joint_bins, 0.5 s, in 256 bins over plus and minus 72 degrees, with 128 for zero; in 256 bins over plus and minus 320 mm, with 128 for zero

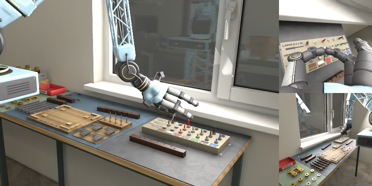R joints 37 43 -3 129 2 -41 62, 587 -449 108, 56 -52 -65, -34 -86 38, 0, tips 0 -14 158, 30 95 176, 0 8 160, -30 95 176. Torso joints 512. Camera -449 -945 509, 80 53 -27, 55 -83 2

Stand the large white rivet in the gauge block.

115 142 132 108 184 114 140 0 128 128 128 128 128 128 128 128 128 128 128 128 128
